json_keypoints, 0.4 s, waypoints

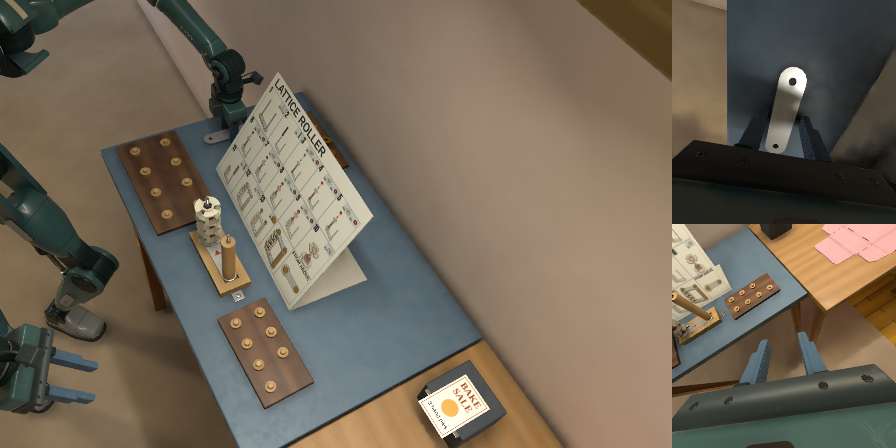R 540 -256 217, 61 35 -71, 50 -87 0, 39. L 388 479 18, 0 0 -100, 78 -62 0, 44. Base. Camera 904 -462 1131, -12 58 -81, 92 37 13
{"right": {"points": [466.7, -298.2, 301.8, 525.8, -230.4, 217.0, 555.1, -281.4, 217.1]}, "left": {"points": [387.7, 479.3, 138.1, 412.8, 459.6, 18.1, 362.7, 499.4, 18.1]}, "base": [0.0, 0.0, 0.000]}

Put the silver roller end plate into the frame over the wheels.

{"right": {"points": [466.6, -298.1, 301.5, 525.7, -230.4, 216.8, 555.0, -281.4, 216.9]}, "left": {"points": [387.6, 479.2, 133.4, 412.9, 459.6, 13.5, 362.7, 499.3, 13.4]}, "base": [0.0, -0.1, 0.000]}
